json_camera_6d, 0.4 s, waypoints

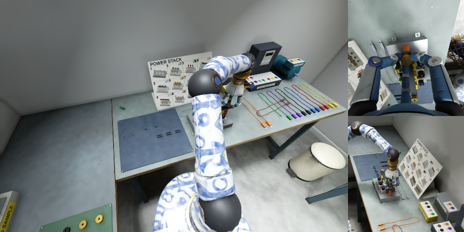R 307 -66 805, 1 66 76, -38 70 -60, 19, tips 0 -18 146, 16 9 146, -16 8 146. Base. Camera 690, 0 -65 -76
{"arm": {"position": [0.307, -0.066, 0.805], "rotation": [0.924, 0.286, -0.255, -0.383, 0.699, -0.604], "gripper": 0.019, "thumb": [0.000, -0.018, 0.146], "index": [0.016, 0.009, 0.146], "middle": [-0.016, 0.008, 0.146]}, "base": [0.000, 0.000, 0.000]}

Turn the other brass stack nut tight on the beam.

{"arm": {"position": [0.307, -0.066, 0.806], "rotation": [0.981, 0.147, -0.127, -0.195, 0.741, -0.643], "gripper": 0.021, "thumb": [0.000, -0.019, 0.146], "index": [0.017, 0.009, 0.146], "middle": [-0.017, 0.009, 0.146]}, "base": [0.001, 0.000, 0.000]}
